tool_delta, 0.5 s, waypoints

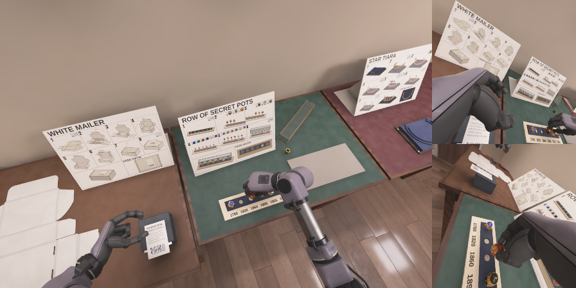R 150 792 224, -6 100 -1, -97 -5 22, 13, tips 15 31 125, 22 61 126, 5 57 125, -11 41 61, -27 38 56. L -228 643 85, 83 43 35, 47 -23 -85, 48, tips 15 -15 124, 23 -78 125, 5 -78 125, -11 -40 66, -27 -38 59. Base. Head -17 60. Camera 877, 0 87 50, 100 0 0

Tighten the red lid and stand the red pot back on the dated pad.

R501496519501499500487t501505499i500495499m500500499r500500500l500500500 L501503500500500501501t500500500i500500500m500500500r500500499l500500499 B500500500
